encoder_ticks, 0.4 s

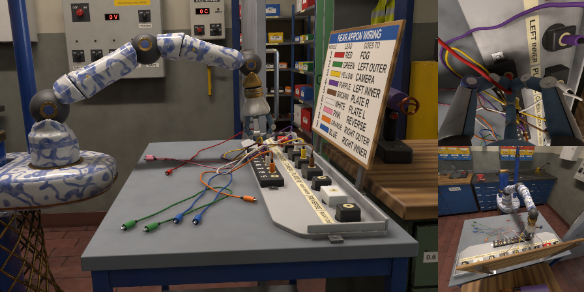R joints -15 55 -20 54 17 67 42, 699 73 911, 12 0 -99, 73 -68 9, 2, tips 0 -10 133, 6 4 132, -9 5 133. Torso joints 493. Base. Camera 520 -1242 1203, 3 97 -22, 100 -4 -3
1872,2674,1825,2659,2240,2805,2526,2,0,-10,133,6,4,132,-9,5,133,493,0,0,2048

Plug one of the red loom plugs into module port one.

1873,2672,1825,2658,2240,2806,2525,5,0,-14,133,11,6,132,-11,7,132,493,0,0,2048
